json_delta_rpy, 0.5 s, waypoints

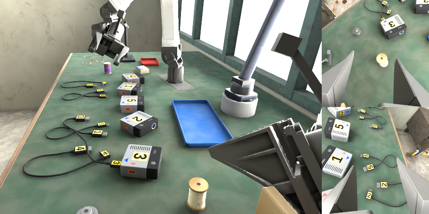R 320 -309 122, 48 73 -49, 84 -21 50, 75. L 287 284 126, 61 -54 -58, -79 -50 -37, 75. Camera 479 485 305, -38 -82 -43, -91 40 3

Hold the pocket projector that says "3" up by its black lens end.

{"right": {"position": {"x": 12.1, "y": 38.7, "z": 10.3}, "rotation": {"roll": -13.4, "pitch": -12.7, "yaw": 20.4}}, "left": {"position": {"x": -0.4, "y": -35.9, "z": -2.8}, "rotation": {"roll": 19.9, "pitch": -0.2, "yaw": -23.9}}}
